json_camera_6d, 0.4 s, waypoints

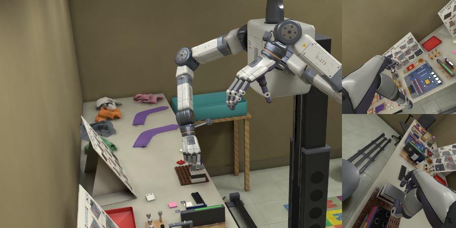R 110 232 1913, 7 94 34, 14 33 -94, 21, tips 16 21 107, 17 72 108, 6 43 71, -10 41 61, -21 39 56. L 231 -36 1269, 7 94 34, 98 -12 14, 96, tips 15 12 123, 21 -106 124, 4 -106 125, -13 -107 122, -28 -104 102. Base. Camera 948, -7 -94 -34
{"right": {"position": [0.110, 0.232, 1.913], "rotation": [0.988, -0.117, 0.105, 0.138, 0.326, -0.935], "gripper": 0.021, "thumb": [0.016, 0.021, 0.107], "index": [0.017, 0.072, 0.108], "middle": [0.006, 0.043, 0.071], "ring": [-0.010, 0.041, 0.061], "little": [-0.021, 0.039, 0.056]}, "left": {"position": [0.231, -0.036, 1.269], "rotation": [-0.169, -0.323, 0.931, 0.983, -0.121, 0.136], "gripper": 0.096, "thumb": [0.015, 0.012, 0.123], "index": [0.021, -0.106, 0.124], "middle": [0.004, -0.106, 0.125], "ring": [-0.013, -0.107, 0.122], "little": [-0.028, -0.104, 0.102]}, "base": [0.000, 0.000, 0.000]}

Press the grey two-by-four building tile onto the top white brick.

{"right": {"position": [0.113, 0.232, 1.913], "rotation": [0.988, -0.117, 0.105, 0.138, 0.326, -0.935], "gripper": 0.021, "thumb": [0.016, 0.022, 0.107], "index": [0.017, 0.072, 0.108], "middle": [0.006, 0.043, 0.074], "ring": [-0.010, 0.041, 0.065], "little": [-0.021, 0.039, 0.059]}, "left": {"position": [0.231, -0.036, 1.269], "rotation": [-0.169, -0.322, 0.931, 0.983, -0.121, 0.136], "gripper": 0.096, "thumb": [0.015, 0.012, 0.123], "index": [0.021, -0.106, 0.124], "middle": [0.004, -0.106, 0.125], "ring": [-0.013, -0.107, 0.122], "little": [-0.028, -0.104, 0.102]}, "base": [0.000, 0.000, 0.000]}
